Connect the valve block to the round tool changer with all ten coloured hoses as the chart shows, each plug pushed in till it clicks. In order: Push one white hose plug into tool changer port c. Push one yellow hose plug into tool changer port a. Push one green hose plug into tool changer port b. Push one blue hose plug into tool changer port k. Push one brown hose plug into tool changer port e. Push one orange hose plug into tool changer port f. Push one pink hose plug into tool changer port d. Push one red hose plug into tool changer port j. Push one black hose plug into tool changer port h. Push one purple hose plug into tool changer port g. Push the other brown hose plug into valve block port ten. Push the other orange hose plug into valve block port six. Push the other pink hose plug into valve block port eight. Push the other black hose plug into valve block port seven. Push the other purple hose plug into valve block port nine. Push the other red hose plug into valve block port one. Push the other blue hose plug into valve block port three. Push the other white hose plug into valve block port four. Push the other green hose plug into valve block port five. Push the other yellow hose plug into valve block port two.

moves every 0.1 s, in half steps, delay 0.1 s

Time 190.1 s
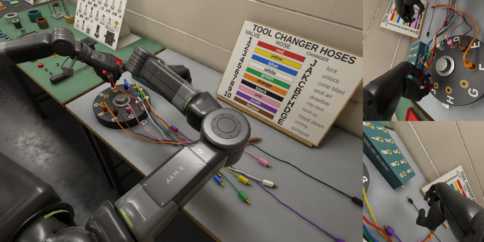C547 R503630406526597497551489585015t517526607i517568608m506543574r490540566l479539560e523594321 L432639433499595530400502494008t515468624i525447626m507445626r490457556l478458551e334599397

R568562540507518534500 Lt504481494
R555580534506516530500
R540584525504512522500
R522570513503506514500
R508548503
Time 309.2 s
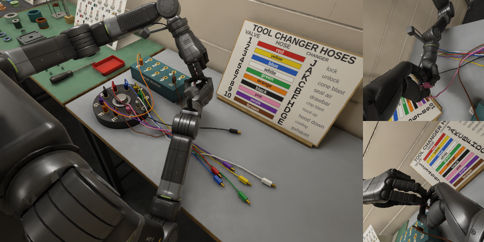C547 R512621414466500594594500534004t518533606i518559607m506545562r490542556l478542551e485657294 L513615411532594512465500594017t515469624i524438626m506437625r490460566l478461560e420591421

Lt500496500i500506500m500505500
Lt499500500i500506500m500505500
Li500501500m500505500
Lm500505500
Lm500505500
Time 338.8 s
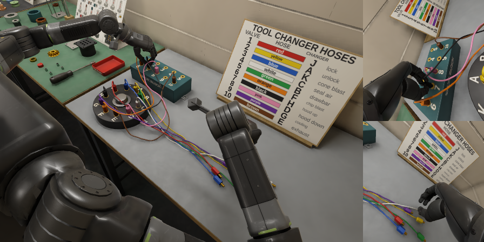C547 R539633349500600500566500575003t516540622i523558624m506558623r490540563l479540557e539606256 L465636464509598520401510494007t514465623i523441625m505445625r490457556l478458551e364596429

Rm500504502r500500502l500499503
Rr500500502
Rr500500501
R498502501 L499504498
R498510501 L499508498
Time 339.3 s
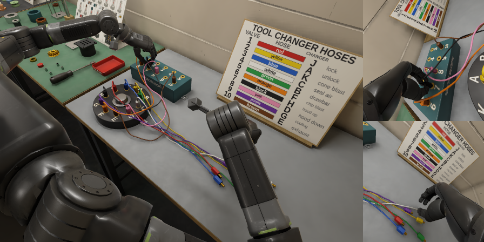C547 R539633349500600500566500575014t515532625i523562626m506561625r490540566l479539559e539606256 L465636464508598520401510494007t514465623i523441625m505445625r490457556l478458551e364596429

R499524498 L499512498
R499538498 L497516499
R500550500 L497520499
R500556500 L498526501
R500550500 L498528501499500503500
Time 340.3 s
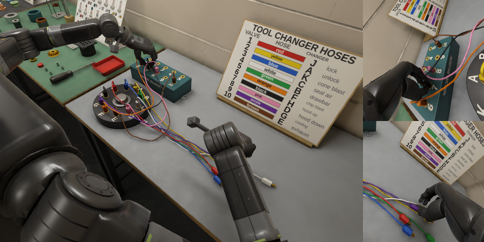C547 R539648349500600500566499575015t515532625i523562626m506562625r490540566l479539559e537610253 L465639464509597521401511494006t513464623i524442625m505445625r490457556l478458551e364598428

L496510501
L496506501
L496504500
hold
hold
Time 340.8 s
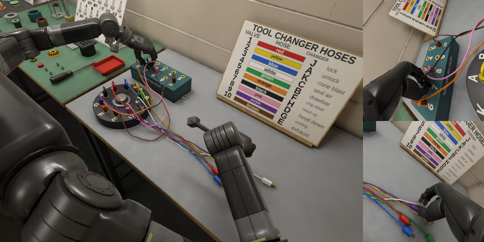C547 R539648349500600500566500575015t515532625i523562626m506562625r490540566l479539559e537610253 L465639464508598520401510494006t514464623i524441626m506445625r490457556l478458551e364597428

hold
hold
hold
R499498503
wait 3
L498496501
L498490501
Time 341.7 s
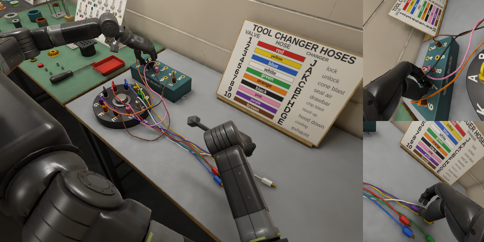C547 R539648349500600500566500575015t515532625i523562626m506562625r490540566l479539559e537610253 L465639464508598520401509494006t514464624i524441626m506445625r490457556l478458551e364597428

L498490501
hold
hold
R497506497 L497498499
R497514499 L497502499
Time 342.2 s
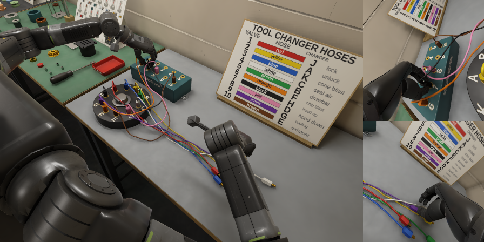C547 R539648349500600500566500575015t515532625i523562626m506562625r490540566l479539559e536610253 L465638464508598520401509494006t515464624i524440626m506445625r490457556l478458551e364597428

R497528499 L497504499
R498536501
R497538499
R498530501
R499524498
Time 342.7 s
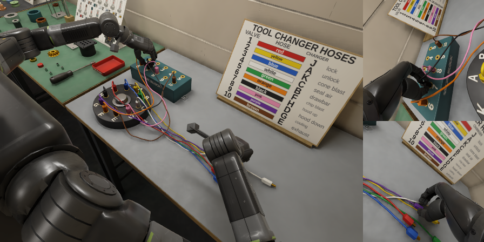C547 R539656349500600500566500575015t515532625i523562626m506562625r490540566l479539559e535613253 L465639464508598520401509494006t514464624i524441626m506445625r490457556l478458551e364597428

R500518500t500498500i500502500m500502500
Rt500492500i500508500m500508500
R498502501t500491500i500509500m500509500
Rt500492500i501509500m500509501
Rt500496500i501507500m500506501
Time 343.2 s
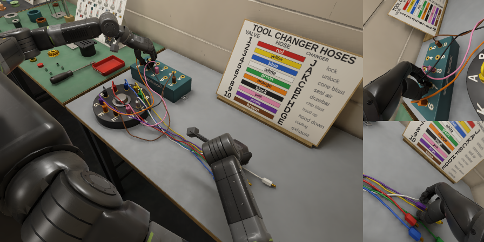C547 R539658349500600500566499575032t515523625i524570625m506570625r490540566l479539559e534614252 L465639464508598520401509494006t514464624i524441626m506445625r490457556l478458551e364597428

Rt500499500m500505501
Ri500502500
R499502498i500498500m501504501
R500506500e503496501
R500506500498500501500
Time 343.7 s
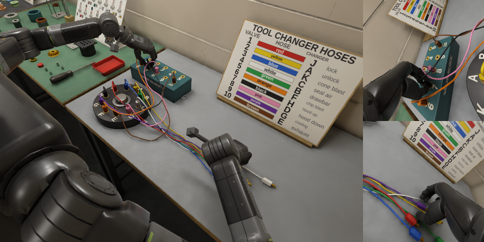C547 R539658349501600501566499575034t515522625i524572625m507571624r490540566l479539559e535614252 L465639464508598520401510494006t514464624i524440626m506445625r490457556l478458551e364597428

hold
Ri499499500
Rm500503502
R497504499i499498500
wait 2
Rt500506500i500495500m500497501
Rm500496501
Rt500506500i500494500m500496500
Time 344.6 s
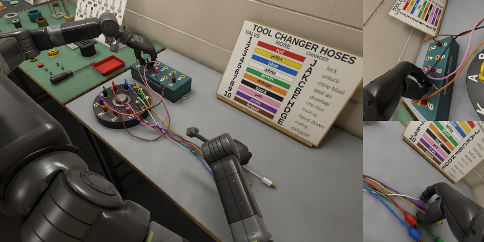C547 R539658350501600500566499575026t515528625i523568626m506569625r490540566l479539559e535613253 L465639464508598520401509494006t514464624i524441626m506445625r490457556l478458551e364598428

Rt500505500i500494500m500495500
Rt500505500i500493500m500495500
Rt500505500i500493499m500495500
Rt500505500i500492499m500495500 Lt501486495i498510496
Rt500505500i500492499m500495500
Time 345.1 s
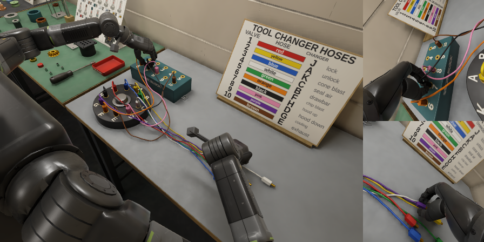C547 R539658350501600500566499575015t515533625i524562626m507564625r490540566l479539559e535613253 L465639464508598520401509494006t514464624i524441626m506445625r490457556l478458551e364598428

Rt500502499i500497499m500499500
Rt501510497i499494498m499496499r500500499
Rt501517494i498490497m499492497r500500497l501500498
Rt502521493i498488496m499490496
Rr500500497l501501497
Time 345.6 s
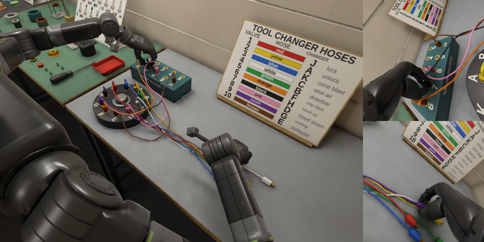C547 R539658350501600500566499575012t515535624i524561626m506563625r490540564l479539558e535613253 L465639464508598520401509494006t514464624i524441625m506445625r490457556l478458551e364598428

Rm500491497r500500497
Rl501500497
Rr500500497l500500498
hold
Rm499491497r500501497l500500498
Rt502517494i498490497m499492497r500500498
Rt501507497i499497498m499498498r500500501l500500501
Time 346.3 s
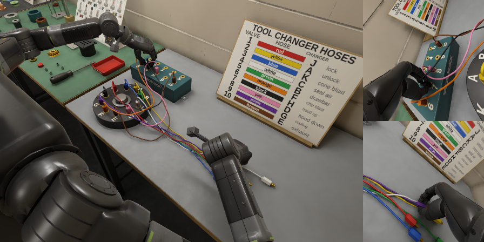C547 R539658350501600500566499575011t515535624i524561626m506563625r490540558l479539553e535613253 L465639464508598520401509494006t514464624i524441625m506445625r490457556l478458551e364598428

R497508497t501492500i500508500m500507500r500500504l500500504
Rt500484500i501514500m500512501r499502506
Rt500482500i500515500m500513501r500500506l500500502
Rt500483500i500513500m500514502l500500502
Rt500488500i499509500m500512502
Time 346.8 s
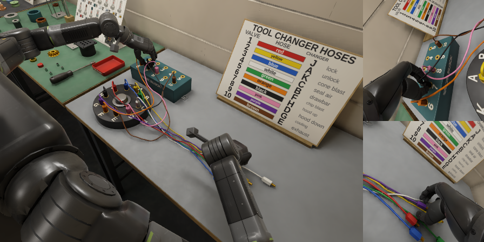C547 R538659349500600500566500575042t515517624i524576625m506572624r490540566l478539558e535613252 L465639464508598520401509494006t514464624i524441626m506445625r490457556l478458551e364598428

Ri499506500m500511503
Ri499503500l501500502
Rt500504500i500501500m500505502
Rt501512499i500495500m500500501r500500499l501500500
Rt501519498i500491499m500496500r500500497l500500497
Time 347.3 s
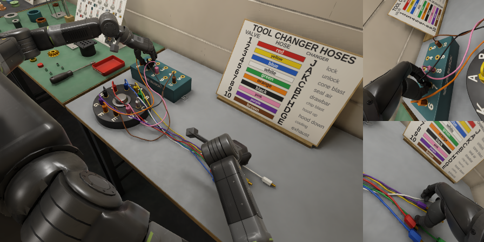C547 R538659349501600500566500575045t515516624i523579625m506573624r490540566l479539559e535613252 L465639464508598520401509494006t514464624i524440626m506445625r490457556l478458551e364598428

Rt501520497i500490499m500495499
Rt500497501i501500500m500502502r500500501l500500501
Rt499496502i500498501m500498502 Lt501486495i499509497
Rt499497502i500497501
Rm500497501
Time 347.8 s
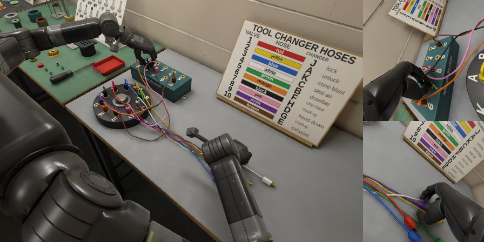C547 R539659350501600500566499575030t515525624i524571626m506570625r490540566l479539559e535613252 L465639464508598520401509494006t514464623i524441625m506445625r490457556l478458551e364598428

Rt500505500i500494500m500496501
Rt500505500i500494500
Rt500505500i500493499m500501500
Rt500504500i500493499
Rt500504500i500493499
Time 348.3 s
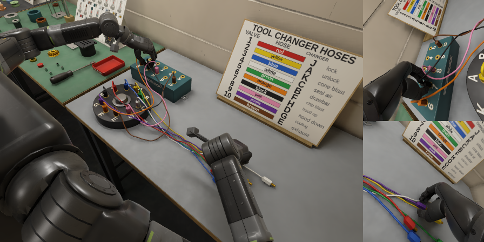C547 R539658350501600500566499575021t515532625i524566626m506569624r490540566l479539559e535613252 L465639464508598520401509494006t514464623i524441625m506445625r490457556l478458551e364598428

Rt500505500
Rt500505500i500498500
Rt500506499
Rt500507499
hold
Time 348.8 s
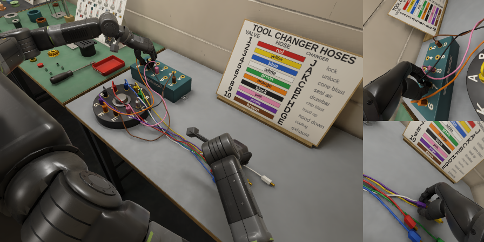C547 R539658349500600500566500575016t515536625i524565626m507569624r490540566l479539559e535613252 L465639464508598520401509494006t514464623i525441625m506445625r490457556l478458551e364598428

Rt500503499i499496499m500500501
Rt501510497i499492498m500497500r500500498l500500499
Rt502516494i498489497m499494499r500500497l500500497
Rt502518493i498488496m499493498l501500497
Rr500500497
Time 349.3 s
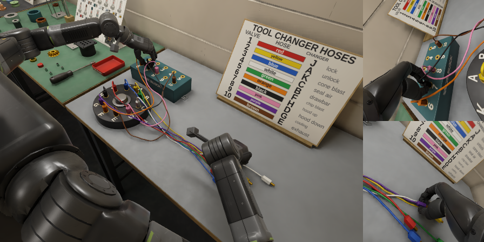C547 R539659350501600500566499575013t515538624i524563626m506567624r490540563l479539557e535613252 L465639464508598520401509494006t514463623i525441626m506445625r490457556l478458551e364598428

Rm500494498r500500497l501501498
Rl500500498
Rr500500497l500500498
Rl500500498
Rr500501497l500501498
R497502499t502515495i499490497m500495499l500501498 Lt501491497i498506498m500505498
R496494500t502513495m500496499 L497500499t500498500i500501500m500501500
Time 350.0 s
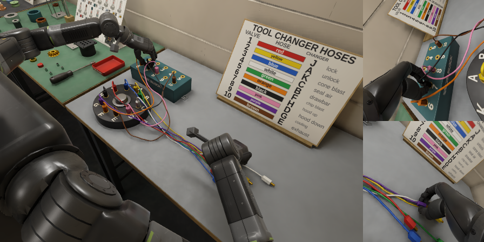C547 R539659350501600500566499575013t515538624i524563626m506567624r491541558l479540553e535613253 L465639464508598520401509494006t514464624i524441626m506445625r490457556l478458551e364598428

R490480502t502512496i499491498r499501499l500501499 L497498499t500501500i500499500m500499500
R481462507t502511496m500497499r499501499l500501499 Lt500501500i500499500m500499500
R473448517503500501500i498492498 Lt500502500i500498500m500498500
R467442530511502506500t501510497r500501499 Lt500502500i500498500m500498500
R466444539519506514500 Lt500507500i500494499m500490499r500501502l500501501
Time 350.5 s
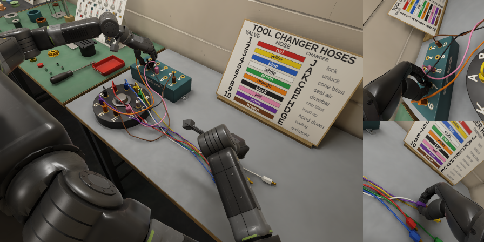C547 R534650353499600502567499574013t514537624i524563626m507567624r490542557l478542551e536614257 L465639464508598520401509494011t514466624i525437626m506442625r490457556l478458551e364597428

R473456545526508517500i499493498r500502499 Lt501507500m500489499r500503503l501503503
R481470544530510520500t502510497m500498500 L500494500i499496500m500492500r500501505l501502505
R485476545533510523500 L499484498m501497501r500501503
R485478543533510523500 L499468498r500500502
R483476543535508523500 L499448498r500499503l500499503
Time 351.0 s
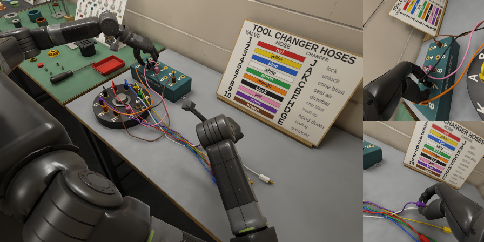C547 R528641366481593530574493567013t514537624i524563626m507568625r490543556l478542551e535618260 L465635464508598520401509494026t515473624i524432626m506432625r490459561l479461556e364597429

R483478543535510523500 L502434495500502500500r500499504l500500503
R485478545533510523500m499497499 L507430486502510499500
R485478545532510522500 L514436477504518500500l500500502
R485478545532510522500e479534513 L523450465504528500500r500501501l500500501
R484478545534510521500e475538514 L529462458504536500500
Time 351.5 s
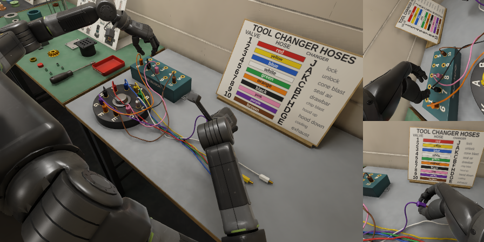C547 R524636378469578554580490560013t514537624i524563626m506567625r490543556l478542551e530626262 L467622460510597521401509505026t515473624i524432626m507432626r490458565l478461559e367592430

R484480545535510523500 L530468456506540500500
R484480545533510523500 L531470453506540500500r500501501
R482480546533510523500 L530468451506540498500e530488505
R482480546533510523500 L532468451504540499500
R482480546534510521500 L530468456506538500500
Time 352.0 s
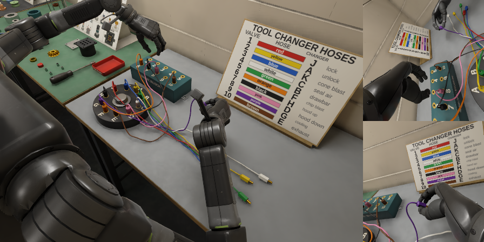C547 R520630390462553575586491550013t514537624i524563626m506568625r490543556l478542551e521638268 L475614449518596521408509538026t515473624i524432626m507432626r490460566l478461559e374590431

R482480546534510521500 L531470453506538500500
R482480546532510522500 L531468453506540500500
R482480546533512523500 L531468453506540500500
R480480547533512523500 L531468453506540500500
R479482545532510522500 L531470453506540500500
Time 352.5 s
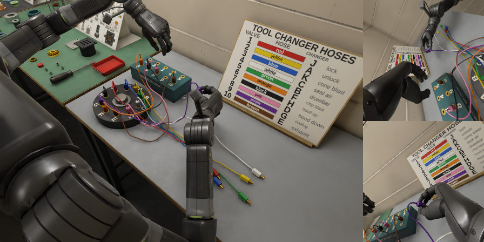C547 R516625403462523590591495540013t514537624i524563626m506568625r490543556l478542551e505651279 L484607438525595519426506567026t515473624i524432626m507432626r490460566l478461559e385588431

R482482542530508520500 L531468453504540500500
R485484534526508516500 L532468455506540500500
R490490523518506512500 L531468453506538500500
R494494513511504506500 L534470450506538500500
R498494505 L543476442506536500500e565476485
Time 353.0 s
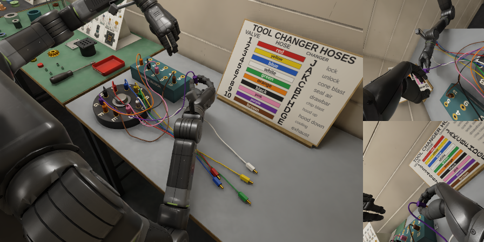C547 R513621411465501594594500535013t514537624i524563626m506568625r490543556l478542551e490656289 L492600427531594514452502588026t515473624i524432626m507432626r490460566l478461559e399584430

L554488435504530500500e565482480
L558504434503518501500e556492480
L552514442
L538514459
L520506475
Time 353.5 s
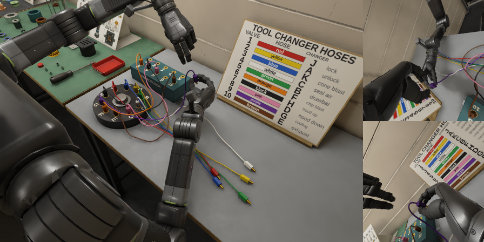C547 R513621411466500594594500534013t514537624i524563626m506568625r490543556l478542551e490656289 L504601413532594512465500594026t515473624i524432626m507432626r490460566l478461559e413582425

L506502489
Rt503510497
L499498498
R499498498
hold
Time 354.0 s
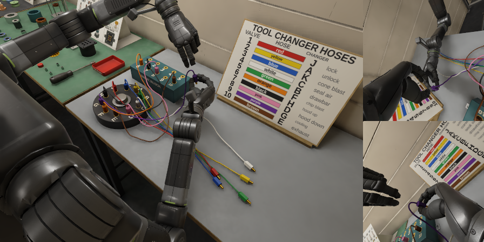C547 R513621411466500594594499534013t514537624i524563626m506567625r490543556l478542551e490656289 L505601412532594512465500594026t515473624i524432626m507432626r490460566l478461559e414582425

hold
hold
R499498496
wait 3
R499496498498500505500t503512496i499492498m500496498
R499496498497500508500t504517494i498490497m500493497e508498503
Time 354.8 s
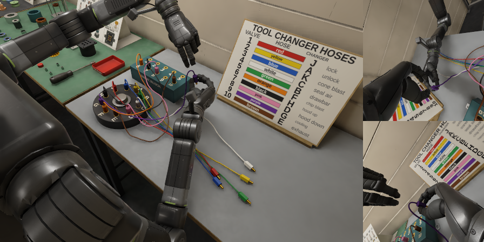C547 R513621411465501594594501534013t514537624i524563626m506567625r490543556l478542551e490656289 L505601412532594512465500594026t515473624i524432626m507432626r490460566l478461559e414582425

R497496499493500516500e517494504
R497498499490500519500t503518493i498489496e527490502 L499500498
R497494499488500524500e532486504 L504506499
R499496498488500524500e535486506 L510518498
R499496498490500519500 L519534499
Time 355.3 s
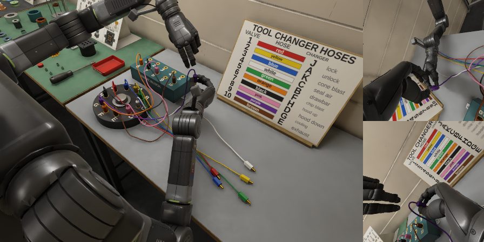C547 R513621411465502594592519534012t514538624i524563626m506566624r490543556l478542551e496654290 L506603412532594512465500594026t515473624i524432626m507432626r490460566l478461559e414583424

R499498498494500511500 L524546501
L522544502502500499500
R497496499499500503500 L518534501
L513530501
L510528503
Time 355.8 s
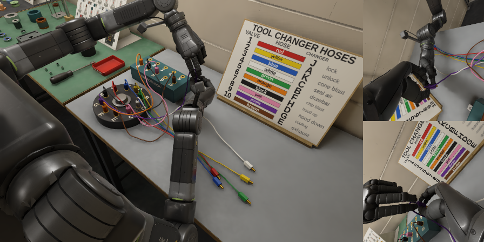C547 R513620411465503594591525533012t515538624i524563626m506566624r490543556l478542551e497654291 L512614412532594512465500594026t515473624i524432626m507432626r490460566l478461559e418587422

R500498500 L507524501
L504520500
L502512499
L500504500
hold
